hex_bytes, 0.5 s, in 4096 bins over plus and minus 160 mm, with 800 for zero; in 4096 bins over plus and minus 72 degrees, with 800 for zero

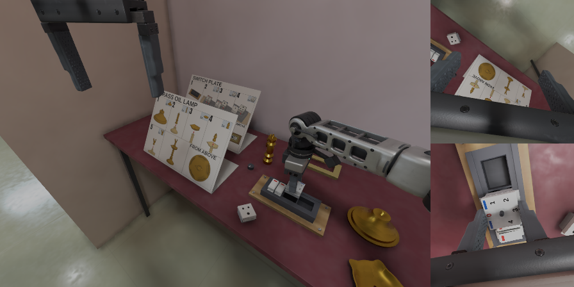R 257 443 385, 11 99 -9, -61 0 -79, 44. L -139 82 255, 0 100 0, -98 0 21, 110. Base. Head 12 36. Camera 542, 0 59 81, 100 0 0

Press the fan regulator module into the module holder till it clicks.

7D07FD8427FE7FF810B0D800800800800800800000800800800800800
